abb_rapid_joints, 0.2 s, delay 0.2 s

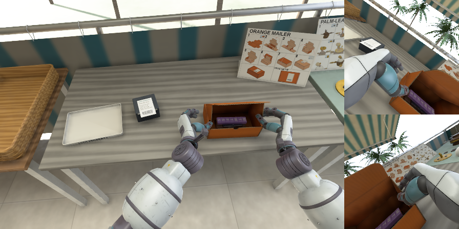R joints 14 16 -22 117 -46 -42 123, 677 -127 902, 83 44 -35, 53 -81 25, 6, tips 21 45 153, 30 74 154, 6 69 153. L joints 28 44 -34 121 -6 -44 125, 675 141 913, 55 -70 -46, -78 -62 1, 59, tips 21 -18 154, 30 -98 155, 6 -98 154. Torso joints 504. Base. Camera 167 278 1590, 63 -1 -78, -7 -100 -4
T_ROB_R: MoveAbsJ [14.2,16.1,-21.9,117.2,-46.4,-42.1,122.7], vmax, fine, tool0;
T_ROB_R: g_MoveTo 6.2;
T_ROB_R: Set_thumb [21.2,44.9,152.5];
T_ROB_R: Set_index [29.8,74.0,153.9];
T_ROB_R: Set_middle [5.7,69.0,153.1];
T_ROB_L: MoveAbsJ [27.9,43.9,-34.1,121.1,-6.5,-44.5,125.0], vmax, fine, tool0;
T_ROB_L: g_MoveTo 59.2;
T_ROB_L: Set_thumb [21.0,-18.4,153.5];
T_ROB_L: Set_index [30.2,-97.8,154.5];
T_ROB_L: Set_middle [5.5,-98.1,154.2];
Set_torso [503.8];
Set_base [0.0,0.0,0.0];

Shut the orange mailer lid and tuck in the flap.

T_ROB_R: MoveAbsJ [14.3,16.5,-22.0,117.2,-45.6,-42.0,122.3], vmax, fine, tool0;
T_ROB_R: g_MoveTo 0.0;
T_ROB_R: Set_thumb [19.6,51.8,150.5];
T_ROB_R: Set_index [29.6,66.5,151.7];
T_ROB_R: Set_middle [5.7,68.9,153.1];
T_ROB_L: MoveAbsJ [43.5,55.7,-44.6,114.3,30.2,-35.3,113.3], vmax, fine, tool0;
T_ROB_L: g_MoveTo 78.1;
T_ROB_L: Set_thumb [21.0,-8.4,153.5];
T_ROB_L: Set_index [30.2,-106.8,154.5];
T_ROB_L: Set_middle [5.5,-107.1,154.2];
Set_base [0.0,0.1,0.0];
